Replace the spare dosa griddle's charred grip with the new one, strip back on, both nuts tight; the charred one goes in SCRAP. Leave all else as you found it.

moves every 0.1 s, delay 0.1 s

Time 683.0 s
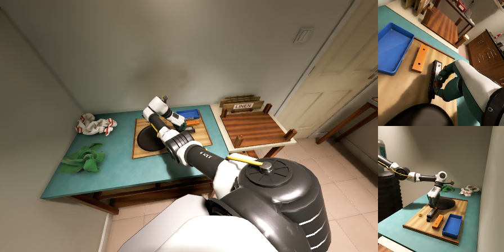C548 R486655385500600500600500492017t515530624i523563625m506563624r490541558l478541552e493601314 E462547

R501499499500462500500
R501499499500450500500
R501499499501442500500r500501499l500500499
R501498499501439500500
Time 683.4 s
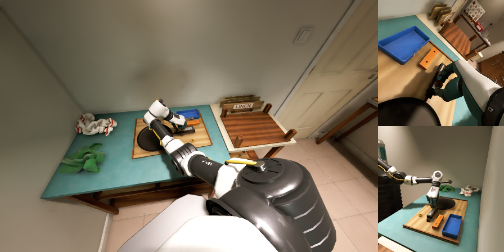C548 R486655386500600499591501542017t516530624i523563625m506563624r490542557l478542551e501616302 E462547

R501499500501437500500
R501499500501438500500
R501498500501437500500
R500498500501437500500
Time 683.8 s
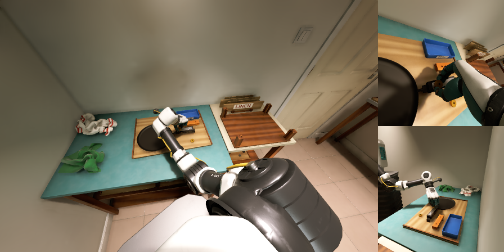C548 R486655386500600499541501591017t516530624i523563625m506562624r490542556l478542551e512625294 E462547

R500499500501438500500
R499499500501438500500
R499498500500440500500
R499498499500440500500
